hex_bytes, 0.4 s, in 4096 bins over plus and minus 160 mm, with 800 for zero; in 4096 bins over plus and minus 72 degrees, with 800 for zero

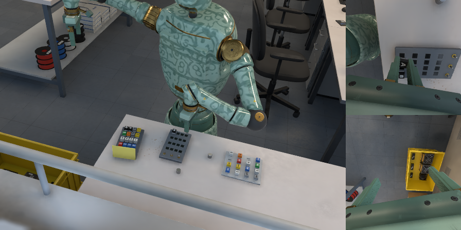R -418 763 1439, 0 100 0, 1 0 -100, 110. L 137 1008 1097, 2 100 0, -47 1 -88, 17. Base. Camera 1817, 4 65 76, 100 -7 0

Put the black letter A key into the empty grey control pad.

80080080080080080000062782982A8057FC6FAFFF800800800
